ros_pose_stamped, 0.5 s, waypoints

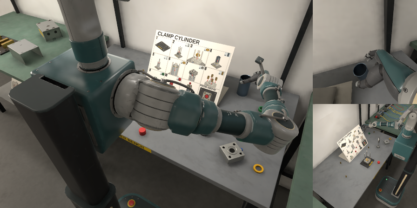R 720 -272 105, 35 70 -63, 89 -45 0, 80, tips 15 -1 124, 24 94 125, 6 94 125, -10 40 66, -21 39 60. Base. Camera -249 -388 771, 61 42 -67, 53 -85 -6
pose: {position: {x: 0.7200, y: -0.2725, z: 0.1053}, orientation: {x: -0.767, y: -0.475, z: -0.367, w: 0.227}}
gripper: {position: 0.0801}
thumb: {thumb_x: 0.0150, thumb_y: -0.0008, thumb_z: 0.1242}
index: {index_x: 0.0237, index_y: 0.0944, index_z: 0.1252}
middle: {middle_x: 0.0064, middle_y: 0.0942, middle_z: 0.1253}
ring: {ring_x: -0.0098, ring_y: 0.0401, ring_z: 0.0660}
little: {little_x: -0.0214, little_y: 0.0392, little_z: 0.0597}
base: {forward: 0.0000, left: 0.0000, turn_left: 0.000}

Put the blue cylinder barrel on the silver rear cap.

pose: {position: {x: 0.7269, y: -0.2590, z: 0.0803}, orientation: {x: -0.766, y: -0.478, z: -0.366, w: 0.227}}
gripper: {position: 0.0803}
thumb: {thumb_x: 0.0151, thumb_y: -0.0008, thumb_z: 0.1242}
index: {index_x: 0.0237, index_y: 0.0946, index_z: 0.1249}
middle: {middle_x: 0.0063, middle_y: 0.0948, middle_z: 0.1253}
ring: {ring_x: -0.0099, ring_y: 0.0401, ring_z: 0.0667}
little: {little_x: -0.0209, little_y: 0.0385, little_z: 0.0593}
base: {forward: 0.0000, left: 0.0002, turn_left: 0.000}
